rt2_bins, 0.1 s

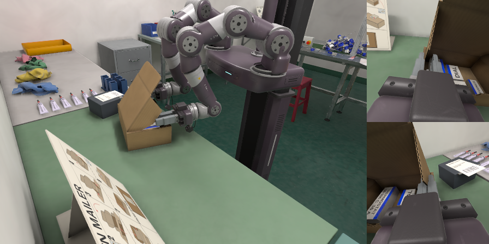R 491 -119 110, 100 4 -7, 4 -100 0, 6. L 472 118 110, 100 -2 -7, -2 -100 -1, 20. Base. Camera 678 839 545, -34 -79 -51, -92 38 2

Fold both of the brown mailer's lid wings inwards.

0 128 128 128 128 128 128 255 121 134 135 133 134 121 200 128 128 128
